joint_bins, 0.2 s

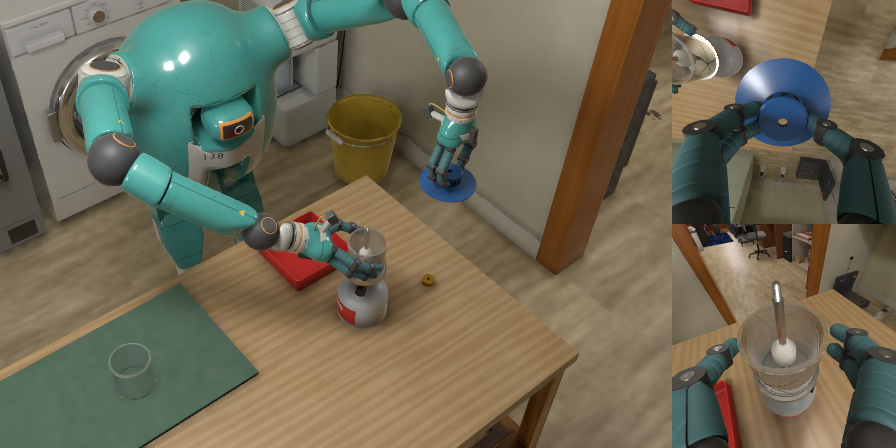R joints 116 47 -113 89 37 14 157, 589 70 193, 28 85 -44, 95 -32 -1, 94, tips 0 -55 146, 12 56 147, -12 55 147. L joints 136 54 -122 58 -48 88 122, 595 269 316, 0 0 -100, -22 98 0, 43, tips 0 30 145, 12 -30 146, -12 -29 146. Torso joints 452. Base. Camera 1521 -653 1469, -57 40 -71, 55 84 3

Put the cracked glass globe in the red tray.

124 128 130 127 127 128 125 164 128 132 127 128 123 127 128 123 127 128 128 128 127 128 128 128 57 128 128 128 128 128 128 128 128 128 128 128 128 128
